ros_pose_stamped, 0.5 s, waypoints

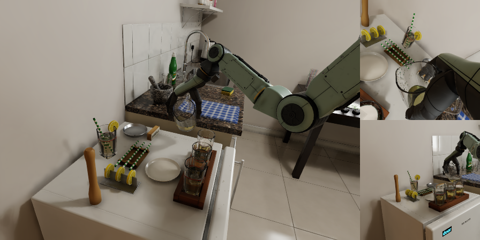R 577 -295 163, -11 -1 -99, 98 13 -11, 91, tips 19 5 149, 28 118 151, 5 112 150, -16 111 146. Camera 407 459 527, 22 -87 -45, -95 -29 9
pose: {position: {x: 0.5767, y: -0.2949, z: 0.1630}, orientation: {x: -0.657, y: -0.752, z: 0.040, w: 0.038}}
gripper: {position: 0.0911}
thumb: {thumb_x: 0.0195, thumb_y: 0.0050, thumb_z: 0.1489}
index: {index_x: 0.0277, index_y: 0.1181, index_z: 0.1510}
middle: {middle_x: 0.0053, middle_y: 0.1123, middle_z: 0.1501}
ring: {ring_x: -0.0163, ring_y: 0.1111, ring_z: 0.1456}

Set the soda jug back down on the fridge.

pose: {position: {x: 0.5950, y: -0.2998, z: 0.1606}, orientation: {x: -0.784, y: -0.612, z: -0.052, w: 0.090}}
gripper: {position: 0.0755}
thumb: {thumb_x: 0.0205, thumb_y: 0.0419, thumb_z: 0.1450}
index: {index_x: 0.0279, index_y: 0.1080, index_z: 0.1532}
middle: {middle_x: 0.0039, middle_y: 0.0990, middle_z: 0.1496}
ring: {ring_x: -0.0163, ring_y: 0.1112, ring_z: 0.1456}
